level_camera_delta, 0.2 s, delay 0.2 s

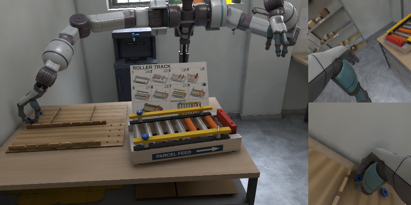R -681 619 1202, -1 100 -3, -100 -1 -3, 21, tips 22 37 153, 33 78 154, 9 78 154. L 601 332 1311, 0 100 0, -4 0 100, 119, tips 21 14 152, 30 -130 154, 6 -130 154. Base. Camera 1512, -2 42 91, 100 5 0

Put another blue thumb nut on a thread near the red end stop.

R557457496501483500485t501510498i499495499m500495498 L500500500t500500500i500500500m500500500 B500500500
